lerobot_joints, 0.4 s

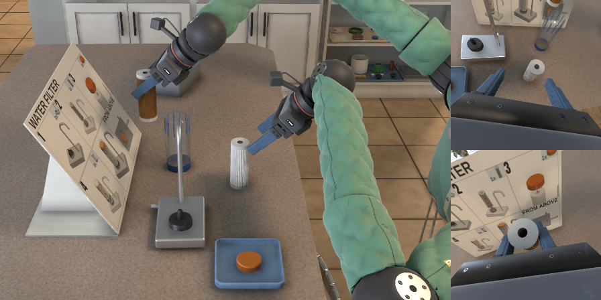R joints 125 28 -115 101 -110 70 88, 898 -70 206, 73 -14 -67, -19 -98 0, 41. L joints 92 44 -71 136 -117 90 71, 636 62 148, 66 -21 -73, -31 -95 0, 84. Torso joints 531. Camera 749 1159 781, -3 -86 -52, -100 3 1
{"right_j1.pos": 125.4, "right_j2.pos": 27.9, "right_j3.pos": -115.2, "right_j4.pos": 100.8, "right_j5.pos": -109.8, "right_j6.pos": 70.4, "right_j7.pos": 87.9, "right_grip.pos": 37, "left_j1.pos": 91.8, "left_j2.pos": 43.8, "left_j3.pos": -71.4, "left_j4.pos": 135.7, "left_j5.pos": -117.1, "left_j6.pos": 89.9, "left_j7.pos": 71.1, "left_grip.pos": 77, "t1.pos": 530.8}

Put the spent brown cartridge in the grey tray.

{"right_j1.pos": 126.7, "right_j2.pos": 37.0, "right_j3.pos": -117.8, "right_j4.pos": 104.1, "right_j5.pos": -111.6, "right_j6.pos": 69.0, "right_j7.pos": 84.6, "right_grip.pos": 28, "left_j1.pos": 91.6, "left_j2.pos": 41.7, "left_j3.pos": -71.7, "left_j4.pos": 135.5, "left_j5.pos": -117.7, "left_j6.pos": 89.2, "left_j7.pos": 71.1, "left_grip.pos": 77, "t1.pos": 530.2}
